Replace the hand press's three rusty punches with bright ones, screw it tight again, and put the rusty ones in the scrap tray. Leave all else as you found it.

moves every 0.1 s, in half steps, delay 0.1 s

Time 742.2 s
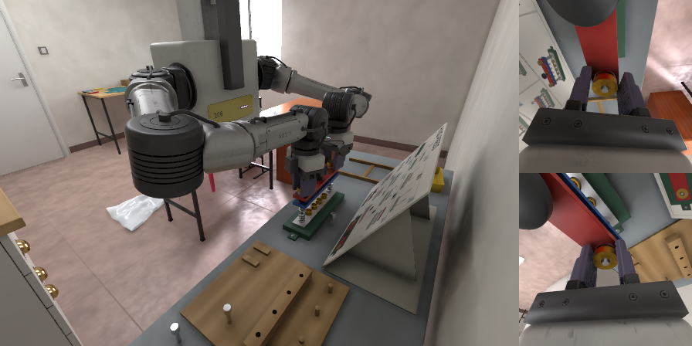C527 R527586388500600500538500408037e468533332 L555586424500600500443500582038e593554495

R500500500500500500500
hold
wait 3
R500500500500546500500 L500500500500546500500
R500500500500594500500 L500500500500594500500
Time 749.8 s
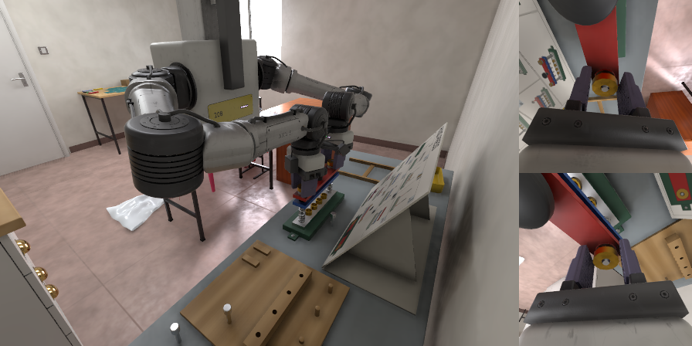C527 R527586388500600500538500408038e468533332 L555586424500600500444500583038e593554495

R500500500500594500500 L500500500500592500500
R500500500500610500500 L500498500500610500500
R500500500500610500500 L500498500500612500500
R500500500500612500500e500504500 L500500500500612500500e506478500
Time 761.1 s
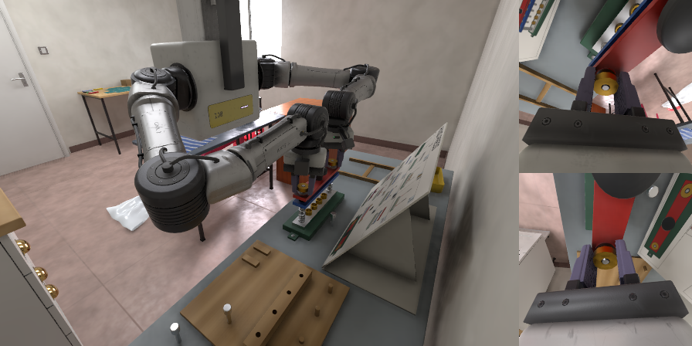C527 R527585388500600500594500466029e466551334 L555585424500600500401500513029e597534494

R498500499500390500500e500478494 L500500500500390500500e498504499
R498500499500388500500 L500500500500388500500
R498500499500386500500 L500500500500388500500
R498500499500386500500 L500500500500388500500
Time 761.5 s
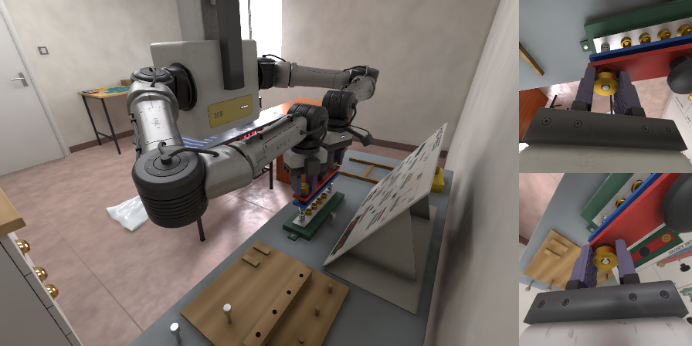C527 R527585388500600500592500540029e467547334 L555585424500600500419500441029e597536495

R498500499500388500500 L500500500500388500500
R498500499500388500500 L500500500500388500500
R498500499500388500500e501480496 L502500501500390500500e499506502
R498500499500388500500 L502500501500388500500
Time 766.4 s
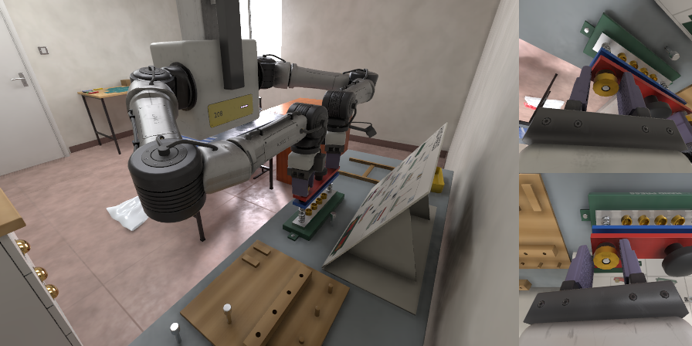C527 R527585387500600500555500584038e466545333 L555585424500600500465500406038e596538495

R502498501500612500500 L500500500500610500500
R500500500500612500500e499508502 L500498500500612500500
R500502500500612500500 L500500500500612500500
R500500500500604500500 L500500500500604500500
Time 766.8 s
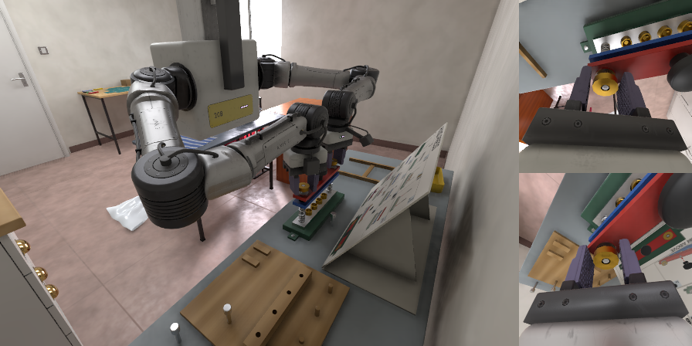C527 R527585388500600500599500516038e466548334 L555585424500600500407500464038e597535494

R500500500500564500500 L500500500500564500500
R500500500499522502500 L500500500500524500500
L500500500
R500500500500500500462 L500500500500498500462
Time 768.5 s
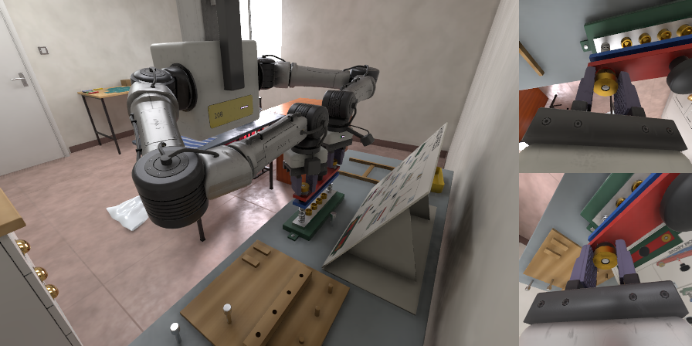C527 R527585387500600500592500540029e467548334 L555585424500600500419500441029e597535494

R498500499500388500500 L500500500500390500500
R498500499500388500500 L500500500500390500500
R498500499500388500500 L500500500500388500500
R498500499500388500500 L500500500500388500500
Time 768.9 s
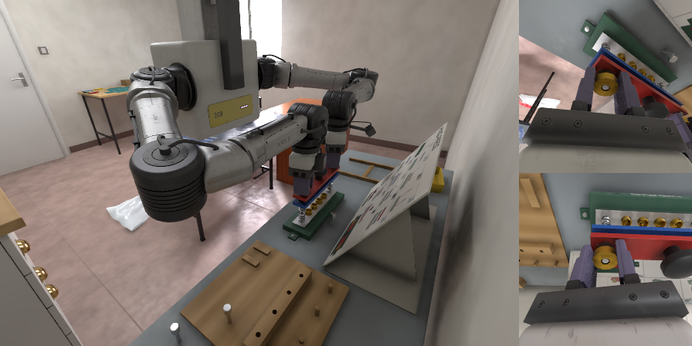C527 R527585387500600500532500595029e467544333 L555585424500600500489500401029e596538495

R498500499500388500500 L499500502500388500500
R498500499502388501500e501480496 L499500502500388500500e499508504
R498500499502386501500 L499500502500388500500
R498500499500388500500 L499500502500390500500
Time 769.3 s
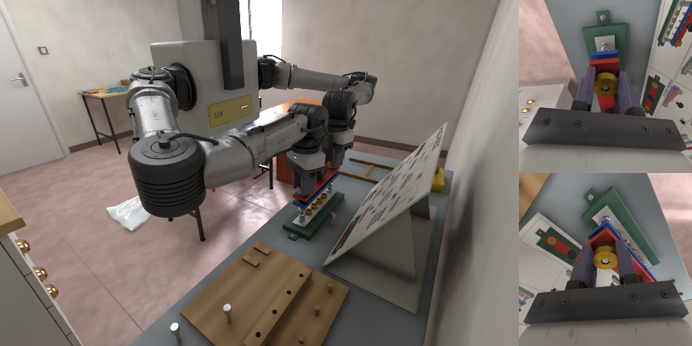C527 R527585388500600500442500581029e467540332 L555585424500600500574500433029e596541495

R498500499500388500500 L499500502500390500500
R498500499500388500500 L499500502500388500500
R498498499500388500500 L499498502500388500500e499506502
R498498499499388502500 L499498502500388500500
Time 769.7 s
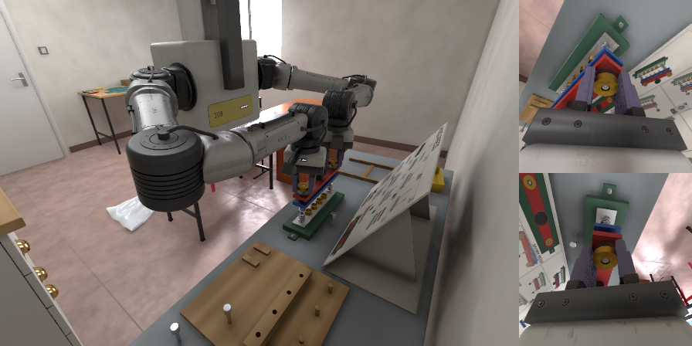C527 R527585388501600500402501522029e467539332 L555585424500600500600500500029e595544495

R498498499499388502500 L499498502500388500500
R498498499500388500500e501484498 L499498502502388501500
R498496499500388500500 L498498501502388501500
R498496499500396500500 L498498501500396500500
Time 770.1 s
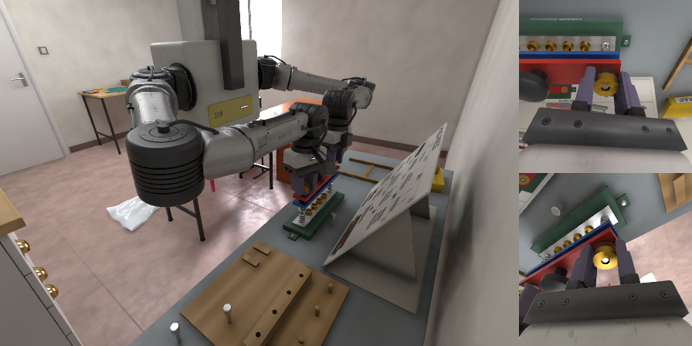C527 R527584388500600500419500442029e467536332 L556584424500600500567500574029e595546495

R500498500500434500500 L500498500500436500500
L500498500500478500500
hold
hold
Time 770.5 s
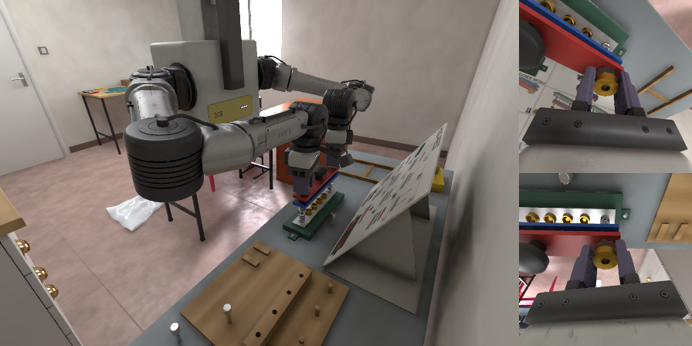C527 R527584387500600500457500410029e468535332 L555584424500600500523500597029e594548495

R500472500500508500500 L500474500500506500500
R497448495500516500500 L505450504500510500500
R483464466500524500500 L532460513500514500500
R469504435500530500500 L561490526500518500500
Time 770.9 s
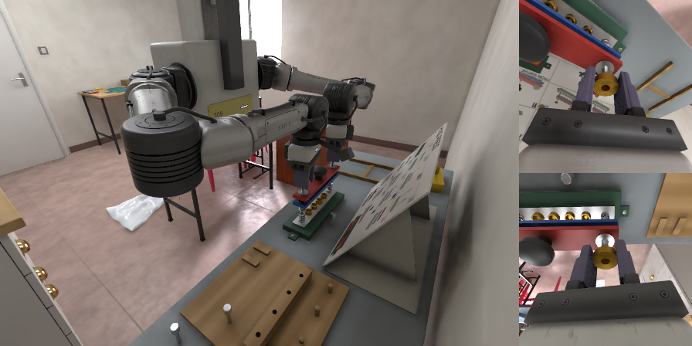C527 R527578387500600500451500413029e467532331 L556579424500600500527500596029e595545495

R460536422500534500500 L575522534499520502500
R460558422500532500500e420520481 L575550534500520500500e503508570
R462568422500532500500e423522486 L567572528500520500500e497518553
R462568422500532500500e428524490 L552586521500518500500e493528540
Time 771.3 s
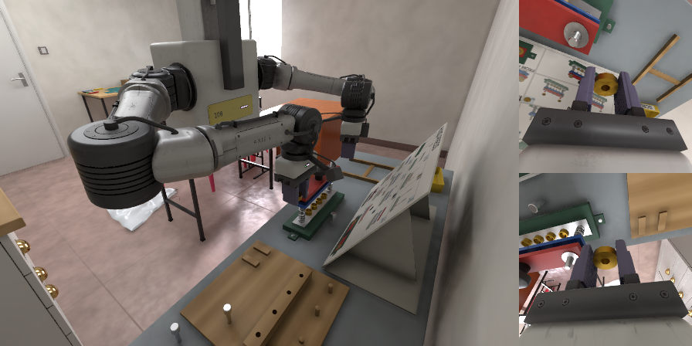C527 R518586370500600500430500428029e447535326 L572584431500600500542500591029e596546510

R463570425500532500500 L532596513500518500500e491536524
R469576435500532500500 L515600506501520498500e488540511
R481584459500530500500 L506596502501518498500e489538503
R490586483498526499500 L502586501498516499500
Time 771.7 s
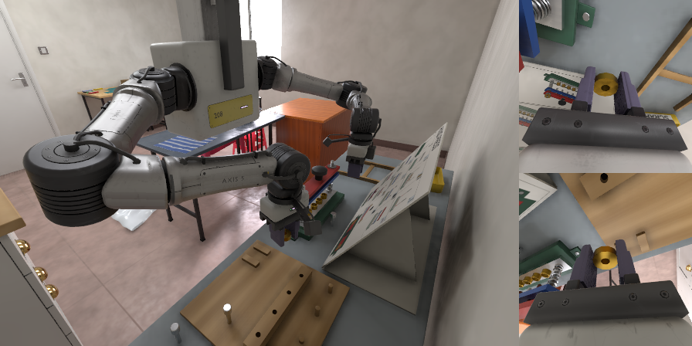C527 R512600356500600501417500445029e437540325 L578603434500600501553500585029e595552514

R499566498498518499500 L501560502498512499500
R502540501500512500515 L499536502500506500515
R502518501500506500500 L501516498500502500500
R501504498
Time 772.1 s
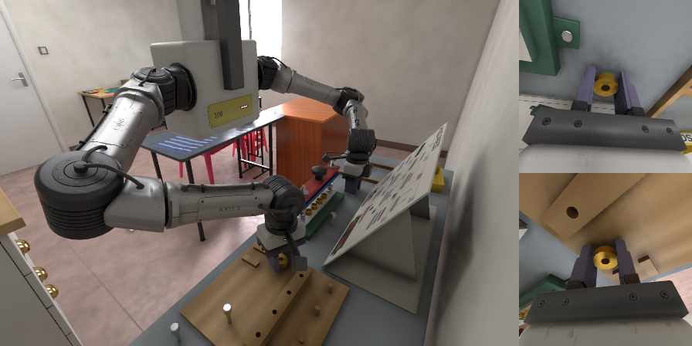C527 R511615354500600500409500458029e437546327 L579617434500600500561500580029e593558513

hold
hold
hold
hold
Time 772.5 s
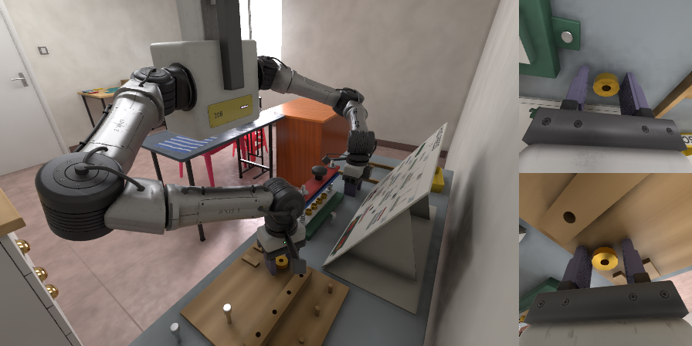C527 R510615354500600500409500459044e437547327 L579617434500600500561500579044e592558513

hold
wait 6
R500478500500514500500 L500476500
R500454500500526500500 L500448500
R503440503500532500500 L502428499
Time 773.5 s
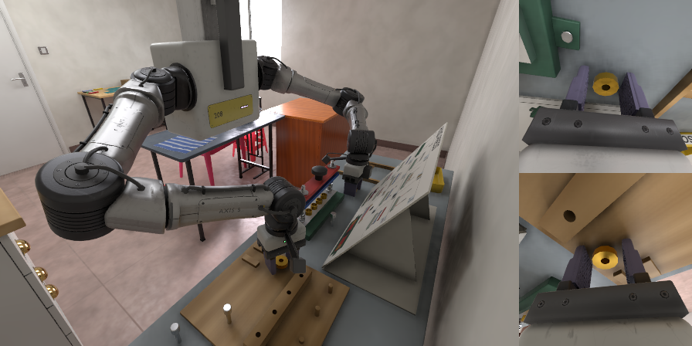C527 R511612354500600500406500465044e436545326 L579614434500600500561500579044e593556514

R507440510500534500494 L500420500
R510442522500536500500 L496414499
R514448531500536500500 L492412498500500500494e511456491
R519454537500536500500 L478412489e511456478
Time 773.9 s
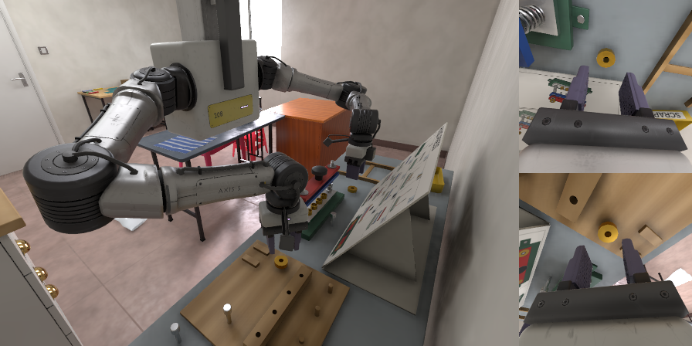C527 R512601356501600500401501487044e437542326 L578598434500600500561500579044e595550514

R521458542500536500500 L459414482
R520460545501536502500 L441428475
R520460545502536501500e544484505 L428444469
R522462546500536500500 L420466466
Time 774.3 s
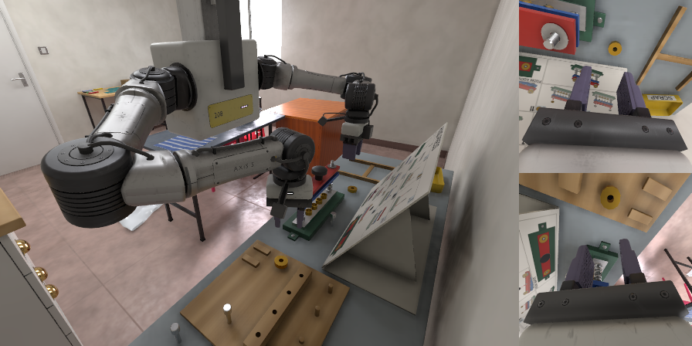C527 R516591365500600500401500514038e444540326 L570580430500600500561500580038e597543507

R523460544500536500500 L422490467
R522460546500534500500 L452530480
R522460546500534500500 L483562493
R522462548500536500500 L499558502
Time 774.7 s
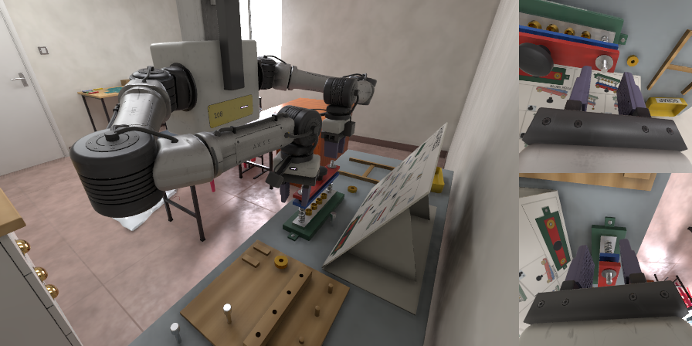C527 R521582375500600500408500540038e454537328 L555578424500600500561500579038e595544495

R524466547500536500500 L501536502500500500462
R521486542500536500500
R519512537500536500500 L501504498
R510538524500536500500
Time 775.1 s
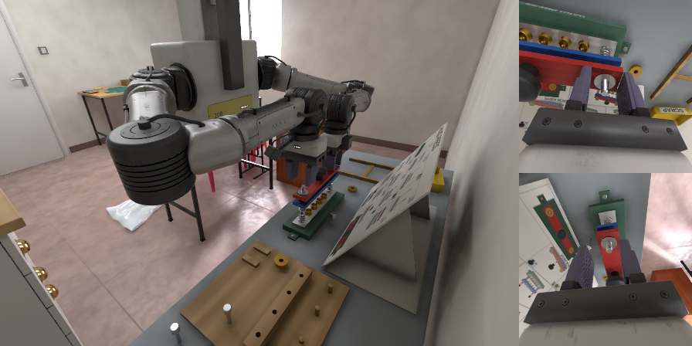C527 R526576385500600500423500563038e465535331 L555587424500600500561500580038e594548496

R504554509500534500500
R500548500500526500500
R499532498500518500500
R499516498
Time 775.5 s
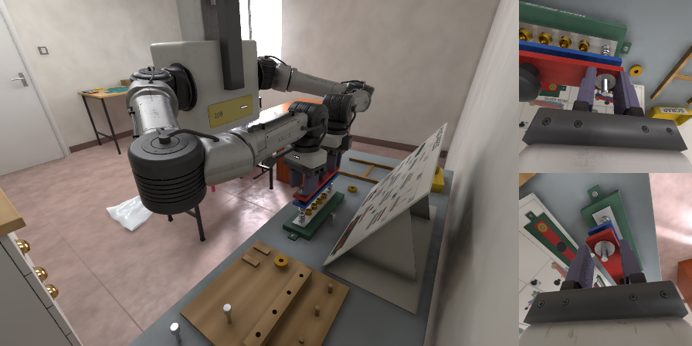C527 R527585388500600500440500580038e467541332 L555587424500600500561500580027e594549495

R500506500
hold
R500500500500500500462
hold
hold
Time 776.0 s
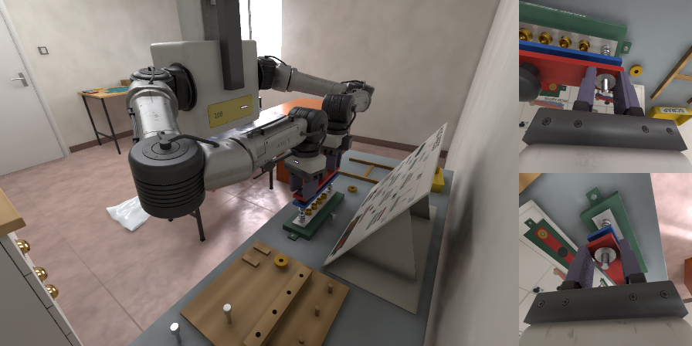C527 R527587387500600500443500582038e467542333 L555587424500600500561500580027e594549495

hold
hold
hold
hold
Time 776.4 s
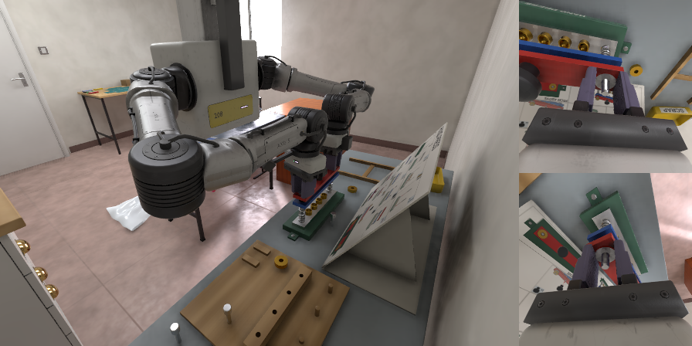C527 R527587387500600500443500582025e467542333 L555587424500600500561500580027e594549495

hold
R500474500500512500500 L500478500500512500500
R499448498500522500500 L501454502500526500500
R494438486500530500500 L505440506500532500500e510458503
R483448472500534500500 L508444515500534500500e509458511
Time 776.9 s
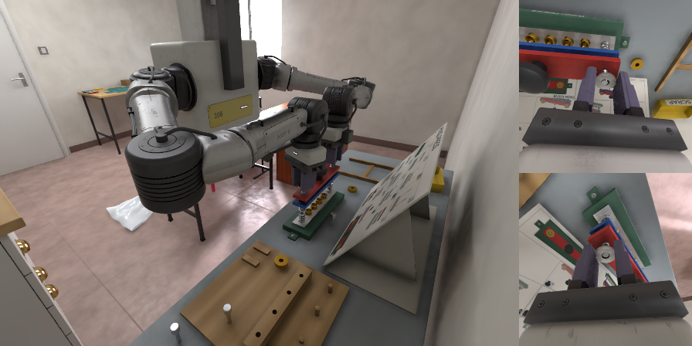C527 R527580387500600500453500588025e467540332 L555581424500600500570500571027e595546495

R471482456500536500500 L515472534500534500500
R462522443500536500500e431504478 L521506550502534501500
R460542438500536500500e423512480 L524526555502536501500
R460546436500536500500e423514484 L524534553500536500500
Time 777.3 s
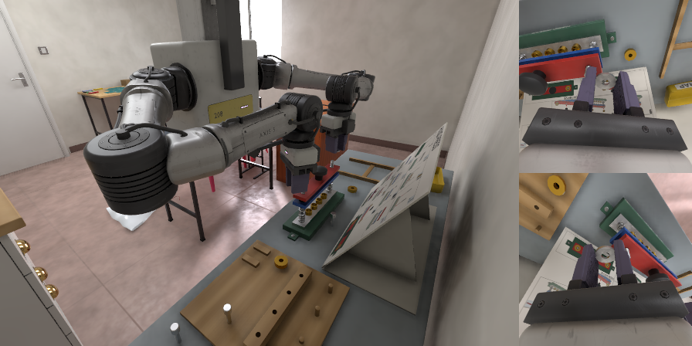C527 R520579377500600500478500598025e457537328 L559577432500600500586500551027e597540502

R462544437500536500500 L523542548500534500500
R462544437500536500500 L521546543500534500500
R460544436500536500500 L517552536500534500500
R460544438500534500500 L514558529500534500500
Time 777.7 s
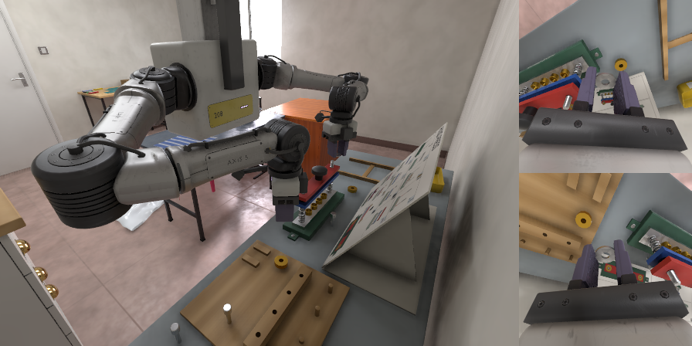C527 R512589363500600500506500600025e441540326 L564586442500600500597500526027e596543516

R460544438500534500500 L511564520500536500500
R462546437500536500500 L507566512500536500500
R463546439500536500500 L503566505501534498500
R466550444498536501500 L501566502501534498500
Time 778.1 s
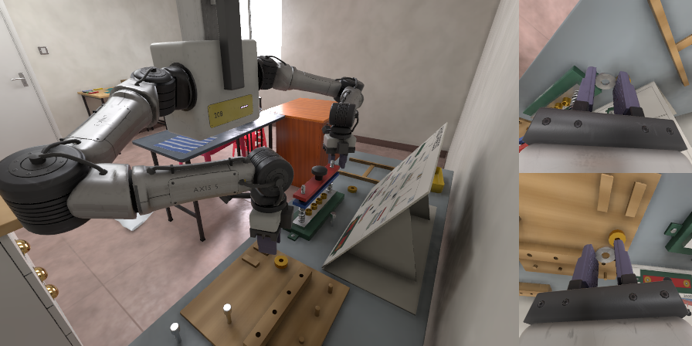C527 R503599349500600501532499595025e427543326 L566600446500600500600500500027e595548523

R478562462498534501500 L500566500500534500500
R489568482500532500500 L500562500500532500500
R497554495501524498500e501518504 L502548501500526500500
R500536500500514500513e504508501 L499532502500518500511
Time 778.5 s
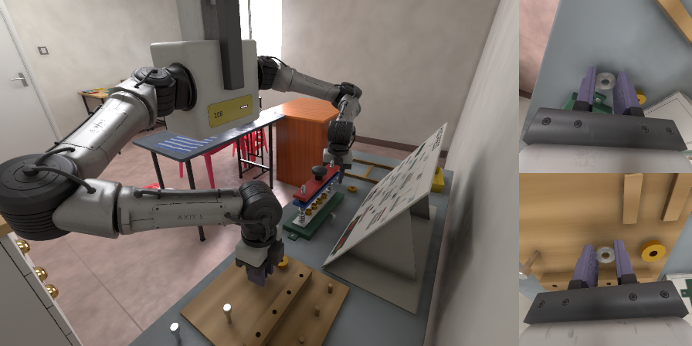C527 R499612342500600500555500584025e421547327 L566614447500600501597500475027e593554522

R500516500500506500500 L500514500
hold
hold
L500500500
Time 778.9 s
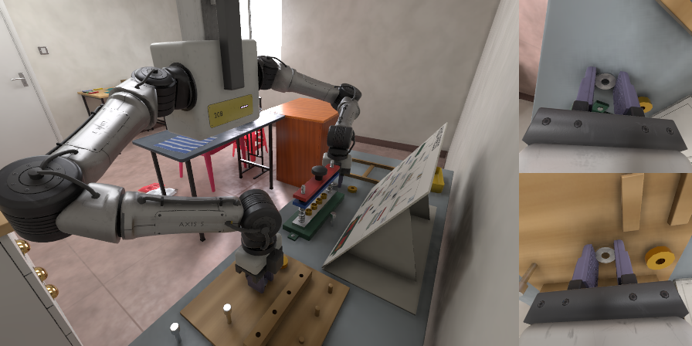C527 R499615342500600500558500581034e421548328 L566617447500600500595500470036e593556522

hold
hold
hold
L500472500e506480500
L500442500
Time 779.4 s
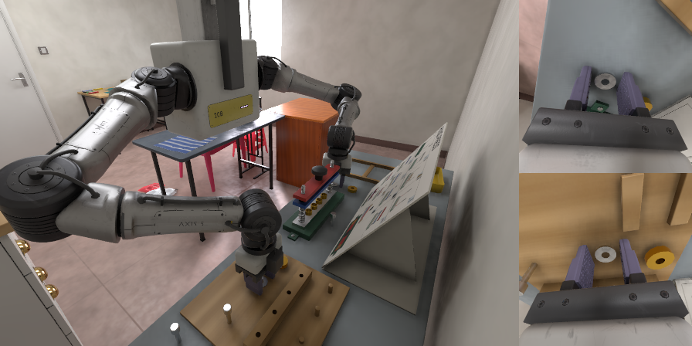C527 R499615342500600500558500582038e421548328 L566617447500600501595500470038e593556522

L501426498500494500500
R502502501 L497424495500488500500
L495426490500478500500
L490430485500468500518
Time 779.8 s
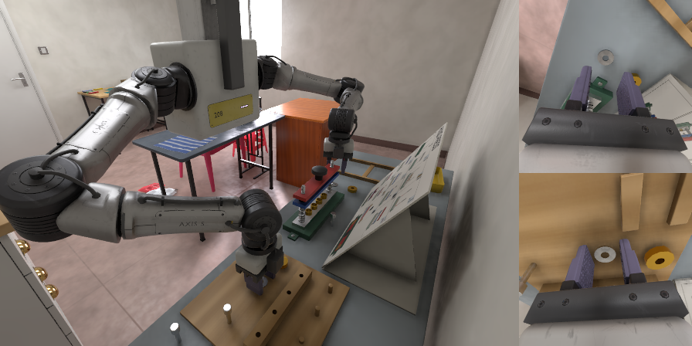C527 R499615342500600500558500582038e421548328 L566599446500600500598500479038e595547521

L486436477499462502500
L484440470499462502500
L480448463500462500500
L475452457500462500500e507480442
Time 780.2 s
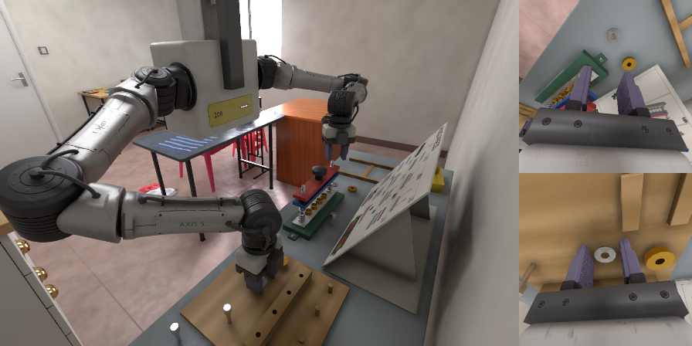C527 R499615342500600500558500582038e421548328 L563587441500600500600500504040e596544516

L470458452500462500500
L471462450500462500500
L469468447500464500500
L467470447500464500500
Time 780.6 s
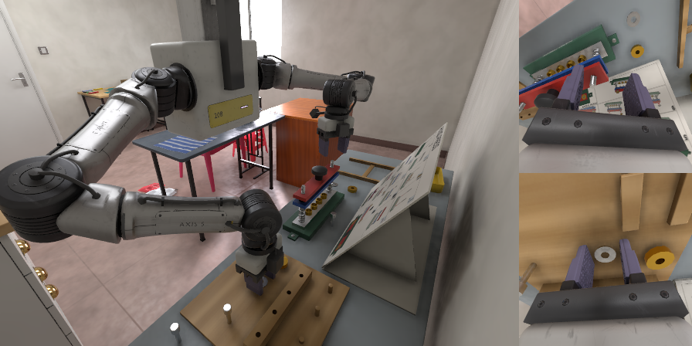C527 R499615342500600500558500582038e421548328 L556578430500600500595500532056e597541503

L466470446500462500500
L467470447500462500500
L467470447500462500500
L467472447500462500500e487464438
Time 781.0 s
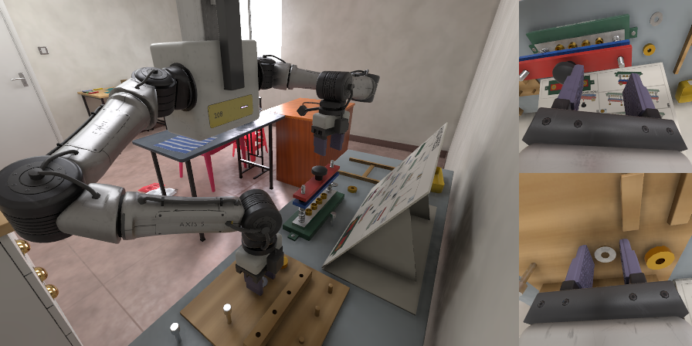C527 R499615342500600500558500582038e421548328 L549571419500600500582500557056e595539487

L468480445500464500500e484456439
L469494447500466500500e483472445
L477518464498476499500e485502465
L487534482498486499500
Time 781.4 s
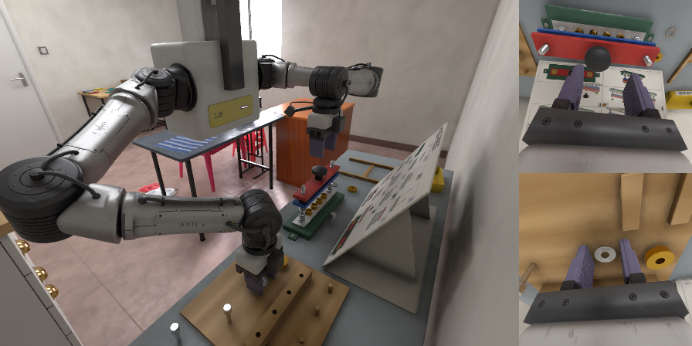C527 R499615342500600500558500582038e421548328 L542568407500600501564499577056e591532473

R499500502 L495528494
hold
hold
hold
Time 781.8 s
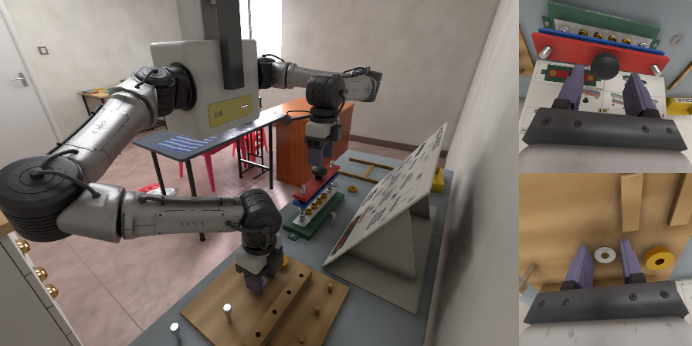C527 R499615342500600500558500582038e421548328 L541573406500600500561500579056e589535471

L501522498
L501544498
L500552500
L500546500499500502500
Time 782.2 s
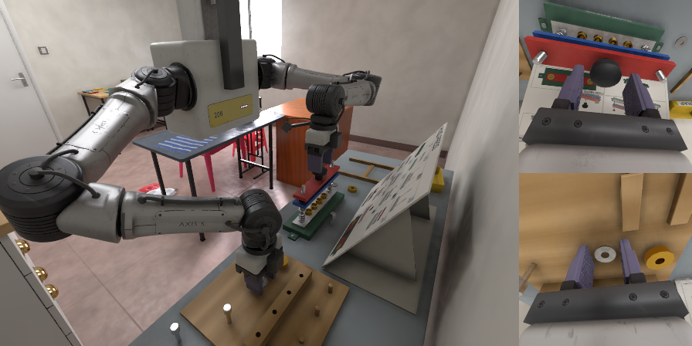C527 R499615342500600500558500582038e421548328 L541579406500600500561500579056e589538472

L502528501
L502508501500500500500
L500500500
L500500500500500500460
L500500500500500500460
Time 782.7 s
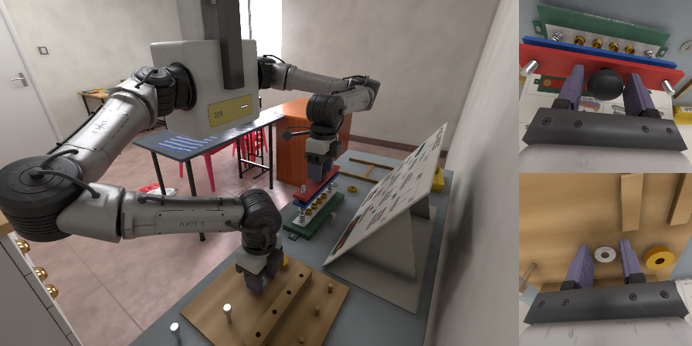C527 R499615342500600500558500582038e421548328 L542584406500600500561500579056e589541472

L500500500500500500460
hold
L500500500500500500460
L500500500500500500460
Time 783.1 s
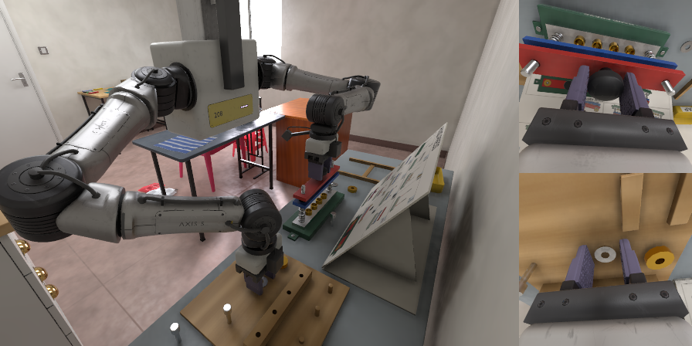C527 R499615342500600500558500582038e421548328 L542584406500600500561500579043e589541472

L500500500500500500490
L500500500500500500490
L500500500500500500490
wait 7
L500478500
L500456500
L500444500
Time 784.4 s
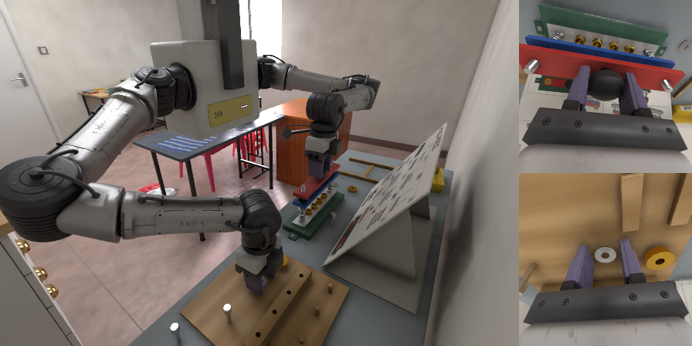C527 R499615342500600500558500582038e421548328 L541580406500600500561500579042e589539472

L502442501
L513438514
L526438533
L545466559
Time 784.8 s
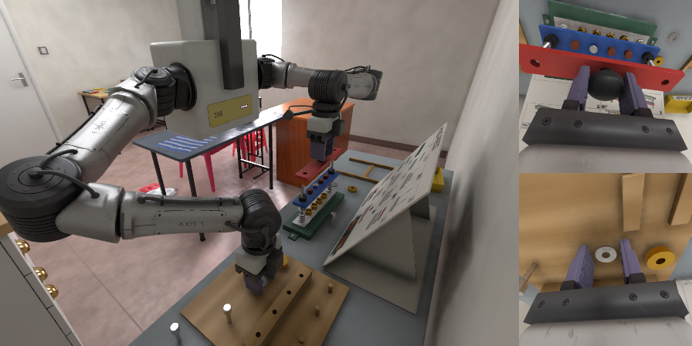C527 R499615342500600500558500582038e421548328 L543568408500600500561500579042e590534473

L561496578
L567514586e528504610
L565516585e520502610
L565514585e513506614
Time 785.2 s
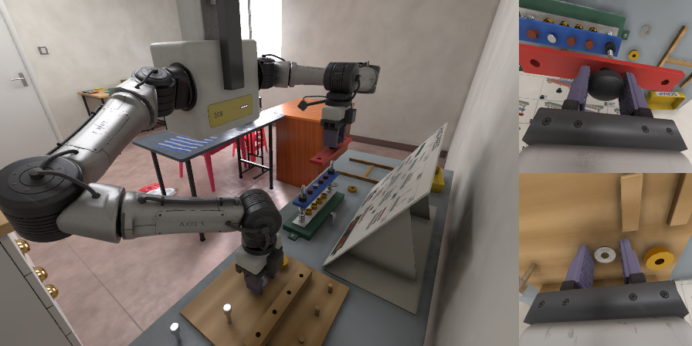C527 R499615343500600500558500582038e421548328 L556568424500600500561500579042e596532492

L565514583e505502612
L565516585
L565516585
L565514585
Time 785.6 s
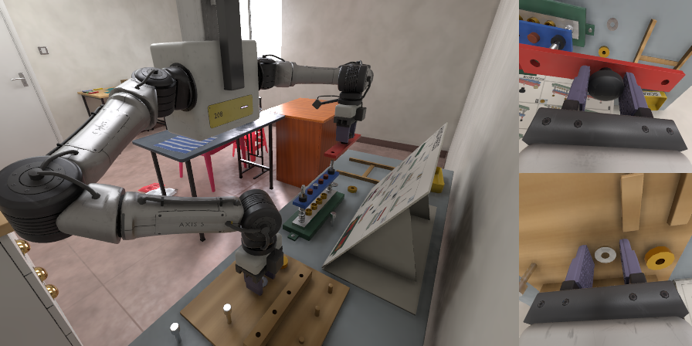C527 R499615342500600500558500582038e421548328 L572572445500600500561500579042e597534523

L565516583
L565516583
L565520583
L559536577
